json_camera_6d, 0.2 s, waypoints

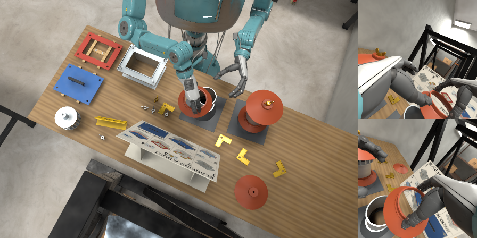R 68 -84 1061, 17 26 95, 15 95 -29, 91, tips 14 -7 124, 22 99 126, 5 100 125. L 181 -133 1034, -78 62 7, -57 -75 33, 79, tips 15 0 125, 21 -94 125, 4 -94 125. Base. Camera 1251, 1 -28 -96
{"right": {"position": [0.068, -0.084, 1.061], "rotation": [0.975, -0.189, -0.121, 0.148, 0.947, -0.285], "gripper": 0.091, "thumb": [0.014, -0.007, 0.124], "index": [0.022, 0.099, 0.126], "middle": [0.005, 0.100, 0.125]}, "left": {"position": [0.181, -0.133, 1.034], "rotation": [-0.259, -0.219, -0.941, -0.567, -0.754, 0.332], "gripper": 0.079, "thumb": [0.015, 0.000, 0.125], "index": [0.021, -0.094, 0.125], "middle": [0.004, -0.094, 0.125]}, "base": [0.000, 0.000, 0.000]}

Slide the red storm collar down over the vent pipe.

{"right": {"position": [0.120, -0.114, 1.101], "rotation": [0.952, -0.291, -0.095, 0.256, 0.927, -0.273], "gripper": 0.077, "thumb": [0.016, 0.009, 0.127], "index": [0.021, 0.088, 0.128], "middle": [0.004, 0.096, 0.126]}, "left": {"position": [0.194, -0.134, 1.178], "rotation": [-0.429, 0.044, -0.902, -0.542, -0.811, 0.218], "gripper": 0.079, "thumb": [0.015, 0.000, 0.125], "index": [0.021, -0.094, 0.126], "middle": [0.004, -0.094, 0.125]}, "base": [0.000, 0.001, 0.000]}
